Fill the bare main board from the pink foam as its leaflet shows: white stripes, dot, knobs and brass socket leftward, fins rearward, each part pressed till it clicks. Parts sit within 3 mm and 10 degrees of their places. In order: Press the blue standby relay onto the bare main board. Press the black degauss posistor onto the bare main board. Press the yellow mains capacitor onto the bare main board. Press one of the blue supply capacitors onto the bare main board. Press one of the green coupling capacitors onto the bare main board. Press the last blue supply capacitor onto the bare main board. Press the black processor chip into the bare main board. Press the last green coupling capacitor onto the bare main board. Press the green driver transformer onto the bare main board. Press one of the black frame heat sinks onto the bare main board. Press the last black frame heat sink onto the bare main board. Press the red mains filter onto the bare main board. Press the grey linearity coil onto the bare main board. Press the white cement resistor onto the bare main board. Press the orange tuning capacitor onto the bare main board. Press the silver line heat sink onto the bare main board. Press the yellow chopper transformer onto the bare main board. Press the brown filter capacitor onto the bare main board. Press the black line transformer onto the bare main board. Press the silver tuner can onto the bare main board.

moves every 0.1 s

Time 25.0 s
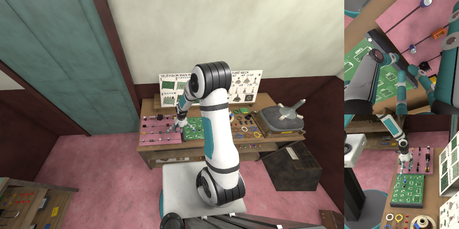C553 R509704371501600500491500600027t500478646i612464630m512518646r487518647l388463630e524552322

R447499497
R446499497
R446499496500501501500
R447499497
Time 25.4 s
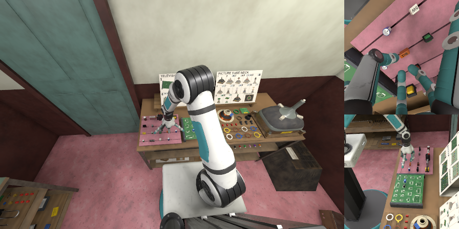C553 R486704370501600500492500600027t500478646i613463629m512518646r487518647l387463629e512555321

R447499497
R446499497
R446499497
R447500497
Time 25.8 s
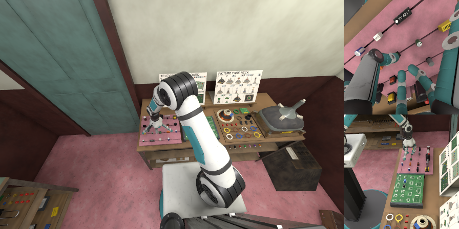C553 R466704369501600500492500600027t500478646i613463629m512518646r487518647l387463629e501559319

R447502497500501501500
R448508497
R452514497
R463518498
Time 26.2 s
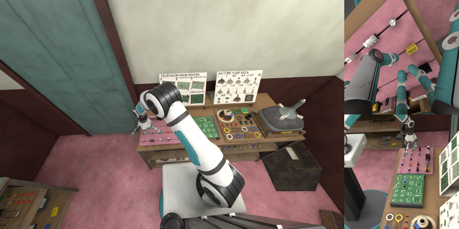C553 R442708368501600500493500600027t500478646i613463629m512518646r487518647l387463629e490568318

R475517498
R487512499
R496506499
hold
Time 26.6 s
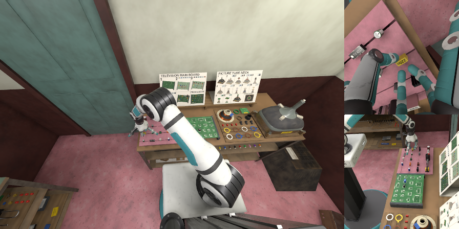C553 R437713368500600500493500600027t500478646i613463629m512518646r487518647l387463629e485575319

hold
hold
hold
R500503499t500501500m499499500r501498500
R500508498t500504500m498496500r503496500
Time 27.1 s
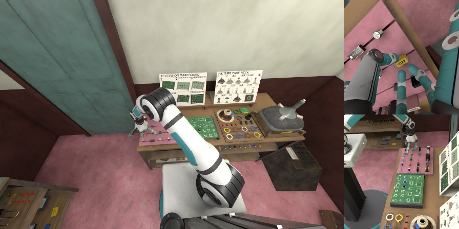C553 R436714368500600500493500600026t500478646i613463629m512517646r488517647l387463629e485575319

R500509498
R501507499t500504501m497496500r503495500
Rt500504501m497496500r503495500
Rt500504500m497496500r503495500
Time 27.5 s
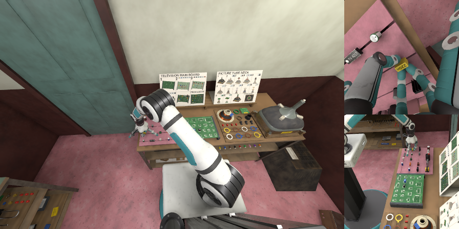C553 R436717368500600500493500600015t500484647i613463629m509513647r491512647l387463629e484577320

Rt500506500m497496500r504495500
Rt500506500m497496500r504495500
Rt500501499m499499499r502498499
Rt500510493i499501501m494492494r506491493l502501502
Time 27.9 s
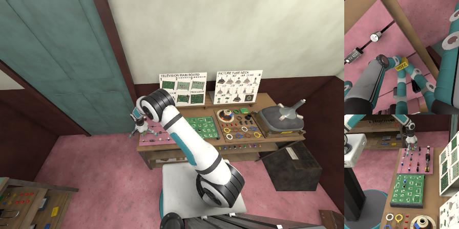C553 R436717368500600500493500600011t500485648i613463629m508511647r493510648l387463629e484577320

Rt500519486i496502504m489485488r511484487l506502505
Rt500525482i493502506m487482485r514480483
Rr513481484l506502505
R501495499i494502505l506502505
